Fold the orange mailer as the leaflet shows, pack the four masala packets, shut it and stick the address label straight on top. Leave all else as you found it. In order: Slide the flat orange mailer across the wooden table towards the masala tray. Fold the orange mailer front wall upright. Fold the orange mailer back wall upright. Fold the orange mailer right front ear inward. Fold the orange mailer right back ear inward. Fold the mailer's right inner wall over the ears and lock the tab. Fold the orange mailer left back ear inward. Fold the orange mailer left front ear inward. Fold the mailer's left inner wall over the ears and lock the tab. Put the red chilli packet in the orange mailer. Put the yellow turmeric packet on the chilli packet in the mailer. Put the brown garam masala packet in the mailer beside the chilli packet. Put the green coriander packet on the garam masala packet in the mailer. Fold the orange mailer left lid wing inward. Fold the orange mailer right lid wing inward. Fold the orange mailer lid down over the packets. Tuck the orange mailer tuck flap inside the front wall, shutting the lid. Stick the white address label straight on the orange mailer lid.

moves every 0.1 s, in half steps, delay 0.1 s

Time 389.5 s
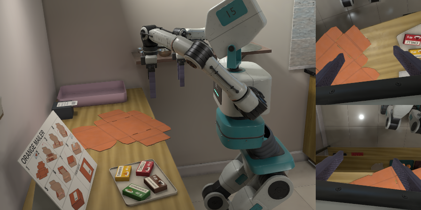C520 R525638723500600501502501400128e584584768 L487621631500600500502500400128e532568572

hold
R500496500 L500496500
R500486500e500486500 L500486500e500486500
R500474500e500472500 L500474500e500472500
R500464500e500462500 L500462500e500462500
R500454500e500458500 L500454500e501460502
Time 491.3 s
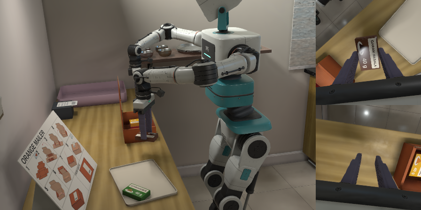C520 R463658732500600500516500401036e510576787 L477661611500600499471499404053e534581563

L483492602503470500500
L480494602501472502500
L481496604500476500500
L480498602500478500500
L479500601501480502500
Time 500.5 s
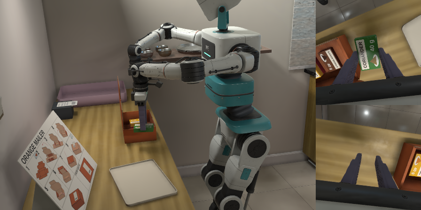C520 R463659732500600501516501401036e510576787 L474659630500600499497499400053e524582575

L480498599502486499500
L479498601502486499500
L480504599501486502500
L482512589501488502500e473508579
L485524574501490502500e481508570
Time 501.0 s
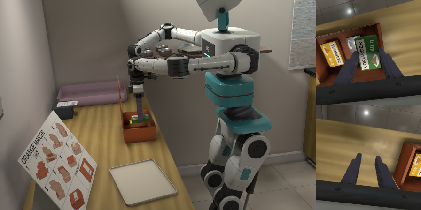C520 R463658732500600501516501401036e511576787 L469660656501600499510499401053e514584598

L490552546501492502500
L496574520501494502500
L498570504501496502500
L500552500501498502513
L500526500
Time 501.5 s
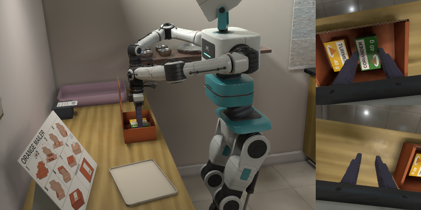C520 R463659732500600501516500401036e511576787 L468676663500600500516500401053e512592605

L499508498
L499500498
hold
hold
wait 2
L500456500
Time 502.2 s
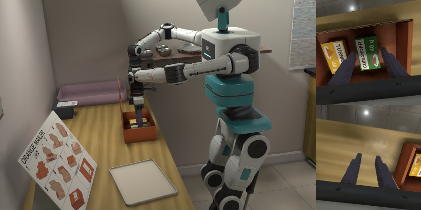C520 R463659732500600500516500401036e511576787 L467677663500600500516500401066e512593605

L500416497500502500484
L502416487501508502500e503452473
R499500493 L505436475507514502500e509462458
R496502461 L504458459511522504500
R493504424500502500500 L505474448514530504500
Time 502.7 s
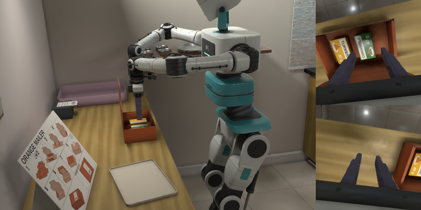C520 R463659728500600500515500401036e509576785 L468659658498600505505505400050e515583594

R491506407 L505480442515532505500
R491506407e458496433 L507484444515532505500
R491508410498500501500e462498432 L507484447515532505500
R489512414e467502431 L504484449515530508500
R482532434 L498484452515530511500
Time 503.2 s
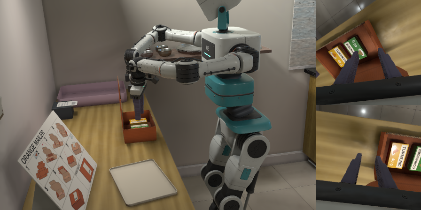C520 R460661703500600500515500401036e497576766 L470654642495598521474519405050e524585574

R473552457 L495484454513530512500
R469560479 L491486460513528515500
R472552492498500501472 L490488464514528517500
R485530497 L490488464516528518500
L487488464514526519500
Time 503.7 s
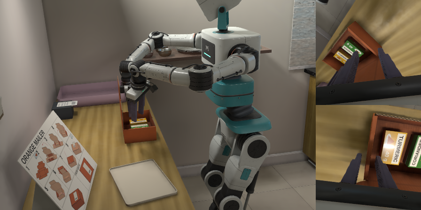C520 R453674697500600500515500401036e493584757 L467650631489592537446525420050e535589561

L487486464514526519500
R498498501 L488488465513528518500
L484488466513528521500
L478488469513526521500e518508487
L474492473510526521500
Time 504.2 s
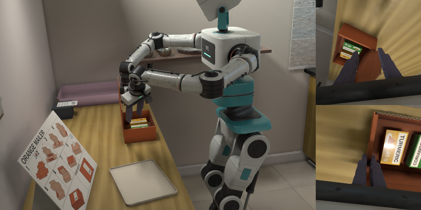C520 R453674697500600500515500401009e493584757 L463646621483584552423522440050e543593555

L467494481507526523500
L460496487505526524500
L451496489504524526500
L448496492502524527500
L448498492501524528500
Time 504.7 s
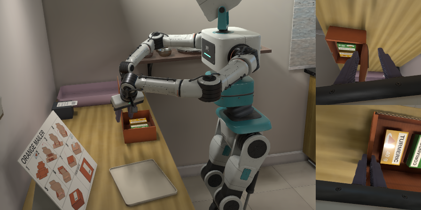C520 R453674697500600500515500401009e493584757 L451645617479576561408505462050e539597559

L446498496502524527500
L449500505502522527500
L455504534500522524500
L468508557499520520500e469504538
L499508554499514508500
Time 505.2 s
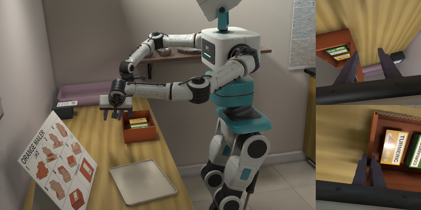C520 R453674697500600500515500401009e493584757 L439646624476570567403483483050e529600569

L530506532502506496500
L548506522504502483500
L554504525505500475500
L548504543505500475500
L538504562504502480500
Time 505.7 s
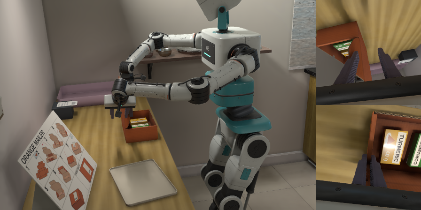C520 R453674698499600500515500401009e493584757 L450647632488571569401498485050e531601568

L519502574502502487500
L499498575e475494529
L481494567
L471492549
L480494528
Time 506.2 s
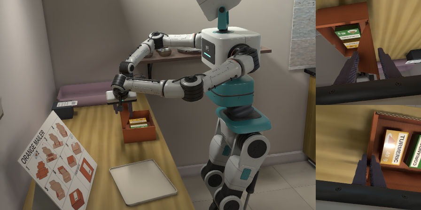C520 R453674697499600500514500401009e493584757 L449647649493571570401504486050e524600576

hold
hold
L499500498500498500460
L500500500500498500460
L500500500500500500460
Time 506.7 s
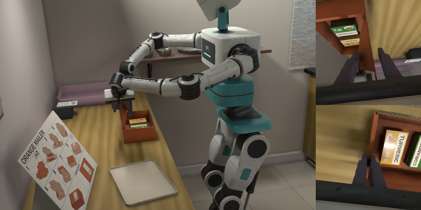C520 R453674697499600500514500401009e493584757 L448646650492571570401504485050e524600577

hold
L500502500500500500473
hold
hold
hold
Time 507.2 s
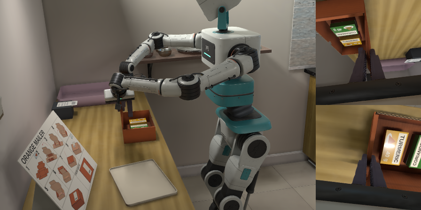C520 R453674697499600500514500401009e493584757 L448646650492571570401503486009e523600578

hold
hold
R500500500500500500521 L500502500500498500497
hold
hold
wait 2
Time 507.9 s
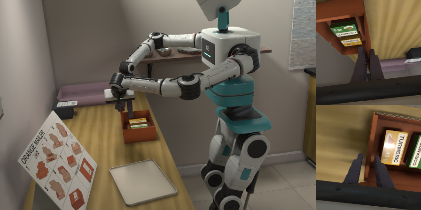C520 R453674697499600500514500401030e493584757 L448646650492571570401503486008e524600578

R500500500
R515480503
R539448506e509462526
R542436511496494501520
R526450520491484502500
R507468526487474506500
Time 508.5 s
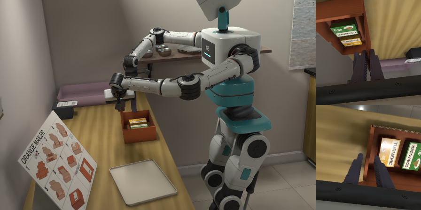C520 R460663699498600497518498402030e497577766 L448646650492571570401503486008e524600577

R497478527482470507500
R494482527482470507500 L504502502498498507500
R494482527482470507500 L515502503496498522500
R493482525482468507500 L518502503497500524500
R491482526482468507500 L508502501498500513500
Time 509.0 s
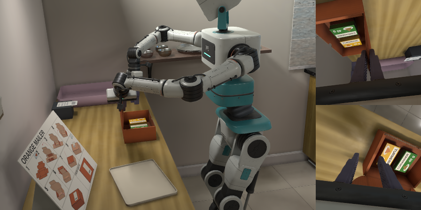C520 R459657706494598480545485412050e506579782 L450646651485571569401493486008e529601571

R491482526481470509500
R494482527482470510500
R494482527482468510500
R493482525484468509500
R490484525484470509500
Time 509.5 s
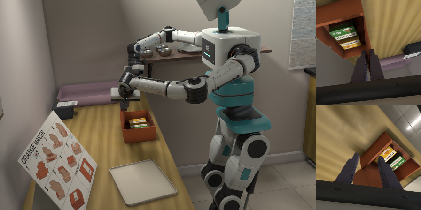C520 R457652713494592462571477433050e515583793 L451646651483570569402490486008e529601570

R486482520484470512500
R482484516483470514500e511506509
R475486511486470517500e508502506
R468488506489472520500
R465488499490474522500
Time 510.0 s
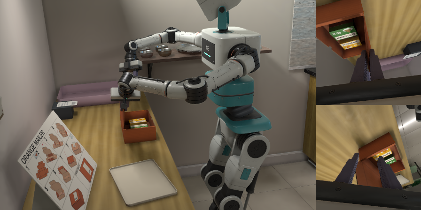C520 R452647718495585447589480460050e517585795 L451646651483570569401490486008e529601570

R461488494490476525500
R457488493488476526500
R457490493488476526500
R455490494490476528500
R456490496490478528500
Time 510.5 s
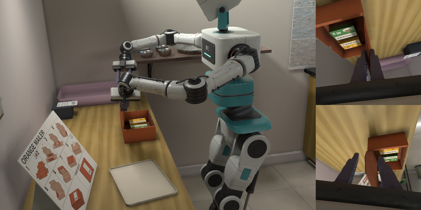C520 R442644717490578438598497481050e515588793 L451646651483570569401490486008e529601570

R458490494491478526500
R460492482491476526500
R466498464493474525500
R479504449496476520500e473510465
R497508442498480513500e477502470
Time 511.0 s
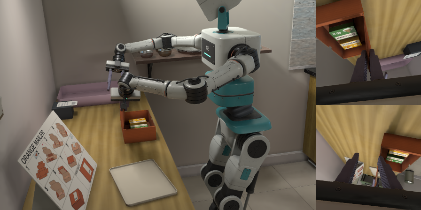C520 R430642711488569428597523506050e508593784 L451646651483571569401490486008e529601570

R522512455500486500500
R545514485502494487500
R560514496504500478500
R563514485505500472500
R556512467503498476500
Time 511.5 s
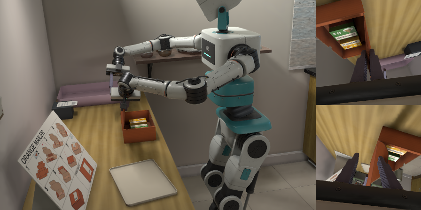C520 R440646703499570428598515514049e507593784 L451646651484571569401490487008e529601571

R545508451501498486500
R537508457500500497500 L500502497499494508500
R531512478499500508500 L510504499497494524500
R524514497497500515500 L522508504495496534500e542500453
R522516504497500515500 L525510505495498534500
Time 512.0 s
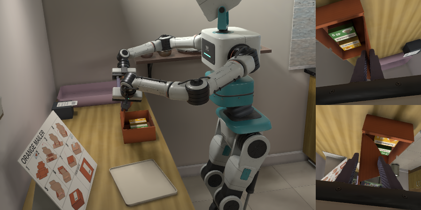C520 R450648694502570429598512514050e510594787 L453647651475569568403479486008e535602564

R518518503497500515500 L525512505495500534500
R520520501496500517500e525500526 L524514503496500535500
R518520503497500518500 L522514504496500535500
R517522501499500517500 L521516503495500534500
R514524501497498515500 L520516504496500532500
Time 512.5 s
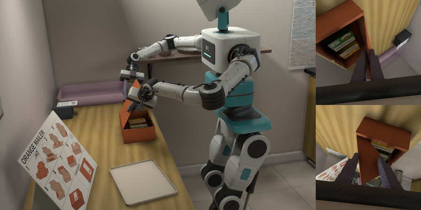C520 R455653696490568427595528513050e518595794 L459650652452560564417446488008e546605555

R514526501496498517500 L520518504496500532500
R511520501498500513500 L515514505498502525500
R507510499 L508506503
L500500503501500502500
hold
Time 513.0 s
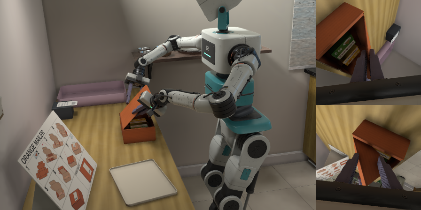C520 R458658696483565426591539513050e521596797 L463653652441551562430430490008e552610553

hold
hold
R497474518508506488510
R493446535517510477500
R492434533522512476500
R496434522526510478500
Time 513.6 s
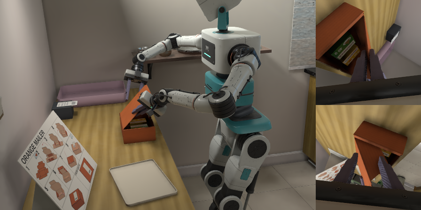C520 R457650701487572432595528511060e520591797 L463653652441551562430430490008e551610554

R503434503531506484500
R508432485533502490500e452446454
R512434474535500491500e449440444
R512440468536500493500e447438430
R512458455534500494500
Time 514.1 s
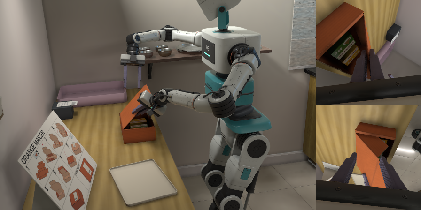C520 R458634699494589454598513512060e510579787 L463653653441551562429430490008e551609554

R513474441534498494500
R511492427533498495500
R512508416530500498500
R512516410528500499500e468472369
R515516413528500499500
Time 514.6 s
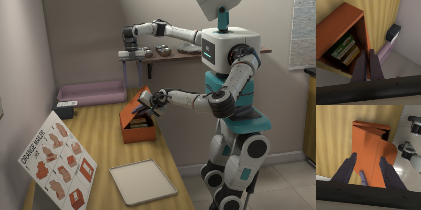C520 R462629679499599487599503515060e495566751 L463653653441551562429430490008e551610554

R528516428518500500500
R540520449508500501500
R541532475501500504500
R536548490498500510500
R520562496495500512500e497512518
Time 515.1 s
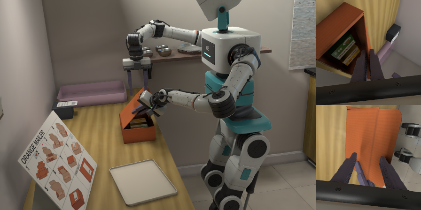C520 R471635665497600500599503515060e493566738 L463653652441551562430430491008e552610554

R500570497496500514500
R475564495496500517500
R459554493496500520500 L501496504504500502500
R471546494496500520500 L508504506502500514500
R490544498496500520500 L515512508500500527500
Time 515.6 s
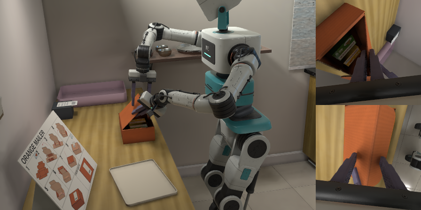C520 R468649665483599498597517515061e492570739 L463654652439550561432427491008e554613554

R497544500496500522500 L521516509499500533500
R499540498496500522500 L519516510499502533500
R500536500496502520500 L519516510498502531500
R503534500495502515500e499506498 L518516511499502530500
R506526500497500508500 L514514509500502521500
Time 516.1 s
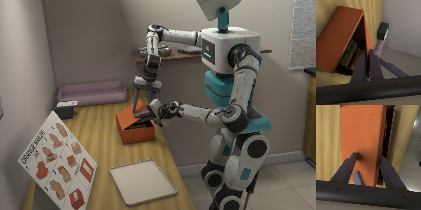C520 R469660665468595495593532515060e492572739 L466659652426531559458409495008e568632558

R514518501499500498508 L511508506499502511500
R527502503501500489500 L507504505501502504500
R538488504501500483500
R531490502
R514498501500500494500
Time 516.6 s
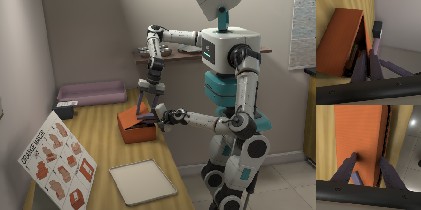C520 R475660665473596496595527515064e492572740 L468661653424525560466406496008e572635560

hold
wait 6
L499502498
hold
hold
L499502498500500500514
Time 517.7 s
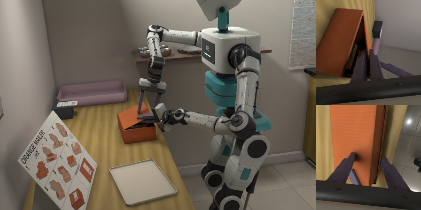C520 R476660666474596496595526515068e492572740 L468661653424525560465406496008e572635560

hold
hold
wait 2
L500498503
L512494492
L534486475
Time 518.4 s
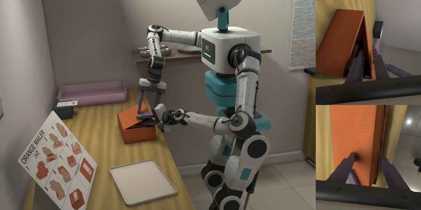C520 R476660666474596496595526515068e492572740 L468661653424525560465406496022e572635560

L549482462
L554482458
L550484460502500499500
L542486463500498494500
R500506503500496494494 L526488472502496487500
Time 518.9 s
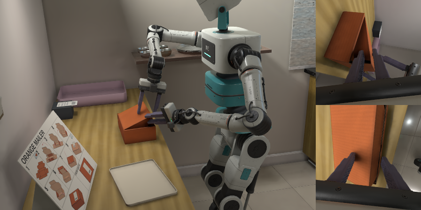C520 R476660666474596496595526515068e492572740 L481657642424526560464407495022e587625550

R500514506501488486500 L508492482506492476500
R500524506504488480500 L497494487506490471500
R501526504506492476500 L494496490505488469500
R503526503506496473500 L495496488507488468500
R501526502506498473500 L496496490507490468500
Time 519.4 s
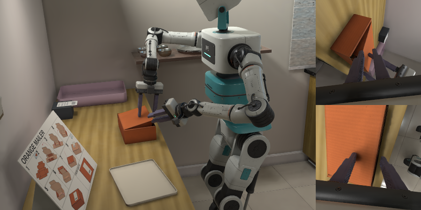C520 R476665667490599498597511523062e491578740 L483655638427541555444418487022e581615546

R500522500504500480500 L495496488507490468500
R500510500502500490500 L496496490507490468500
R498488501 L496496490505490469500
R498462501e503472503 L495496491505490469500
R488448508498502504466 L494496490507490468500
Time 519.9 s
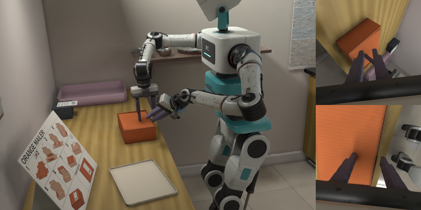C520 R477667667502600500597498524062e491581738 L482654635436557551426437477022e575610545

R473456524498502510500 L495494488507488468500
R453472541497500515500 L496494490507488468500
R435486554497500521500 L495494491507490468500
R426494561495502525500 L495496488507490468500
R425494563495502525500 L496496490505490469500
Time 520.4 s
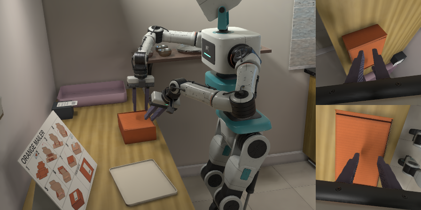C520 R465657677488599498597512522029e493574751 L480652632452573549413467464022e566607546

R426492561495502525500e516492558 L496494490505488469500
R425494563495502525500e516492552 L495494488507488468500
R425494563495502525500 L495496491505492475500
R425494563495502525500
R426496561495502525500
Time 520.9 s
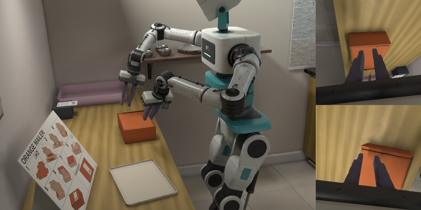C520 R444655694464593493591536519028e498573766 L479650629468581550411493455022e558607549

R426496561495502525500
R425498563495502525500
R425500563495502525500
R425502560495502525500e516516531
R423504561495502525500e515518527
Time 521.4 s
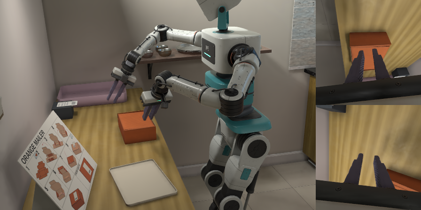C520 R423655712444582490580557516028e503578777 L479651629468581549411492455022e559607549

R423508561495502525500e514526525
R423508561495502528500e511528519
R424508558495502528500
R424510558494502527500
R424506558494502527500
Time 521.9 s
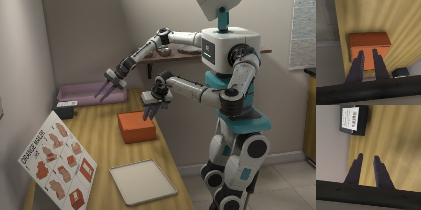C520 R402657728425565488564576512028e505586782 L479651629468581549411492455022e558607549

R423508561495502528500
R422508560495502528500
R422508557494502527500
R443506544494502521500
R474506522
